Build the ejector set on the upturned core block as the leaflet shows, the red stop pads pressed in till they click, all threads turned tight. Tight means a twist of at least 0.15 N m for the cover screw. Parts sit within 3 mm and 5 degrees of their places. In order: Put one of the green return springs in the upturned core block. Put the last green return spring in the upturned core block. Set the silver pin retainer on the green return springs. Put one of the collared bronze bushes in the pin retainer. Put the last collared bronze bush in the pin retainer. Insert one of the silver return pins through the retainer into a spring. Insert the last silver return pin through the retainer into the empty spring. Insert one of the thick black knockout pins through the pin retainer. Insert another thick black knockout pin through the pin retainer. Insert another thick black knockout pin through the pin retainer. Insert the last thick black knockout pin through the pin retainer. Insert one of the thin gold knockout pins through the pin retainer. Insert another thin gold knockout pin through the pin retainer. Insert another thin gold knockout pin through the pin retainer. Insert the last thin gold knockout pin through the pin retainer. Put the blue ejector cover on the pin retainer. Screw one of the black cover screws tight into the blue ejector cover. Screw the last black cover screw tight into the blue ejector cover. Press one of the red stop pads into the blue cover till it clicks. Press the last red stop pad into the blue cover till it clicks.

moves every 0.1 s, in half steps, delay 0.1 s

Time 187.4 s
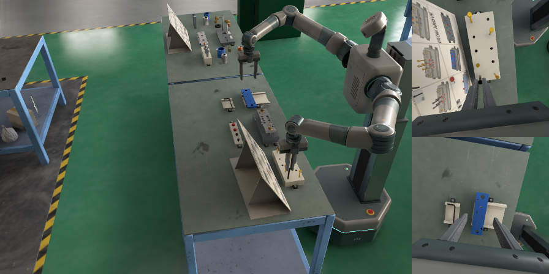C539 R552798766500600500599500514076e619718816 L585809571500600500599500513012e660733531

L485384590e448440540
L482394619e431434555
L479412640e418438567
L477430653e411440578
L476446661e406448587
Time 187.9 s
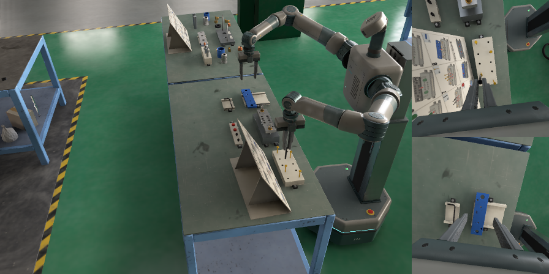C539 R552798766500600500599500514076e619718816 L582788589500600500599500513012e651722539

L475458666e404452597
L475468668e405458604
L473476670e408466610
L473486670e410472619
L473496670e412480625
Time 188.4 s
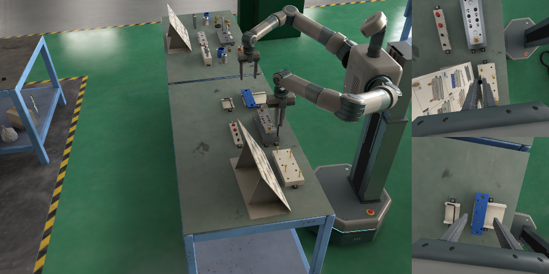C539 R552798766500600500599500514076e619718816 L576780621500600499599500513012e632712558

L473508667
L475520663
L479534649
L482546628
L485554598
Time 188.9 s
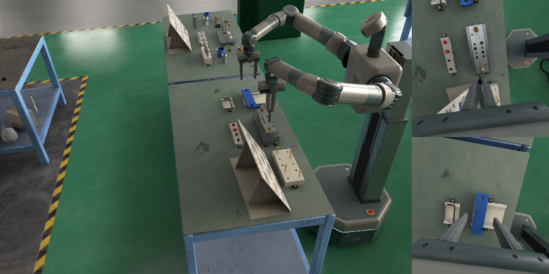C539 R552798766500600500599500514076e619718816 L570782654501600499599499513012e616709583

L490560565e466530559
L495554536
L500542516
L501526504
L502514499
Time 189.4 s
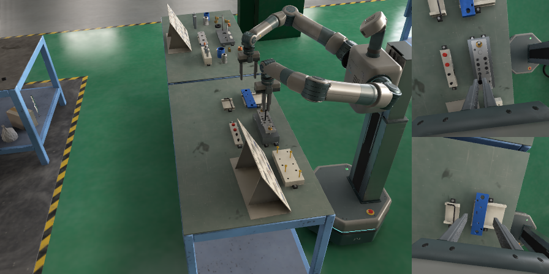C539 R552798766500600500599500514076e619718816 L567793668500600500599500513012e609714595

hold
hold
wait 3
L503498497
L505498496
hold
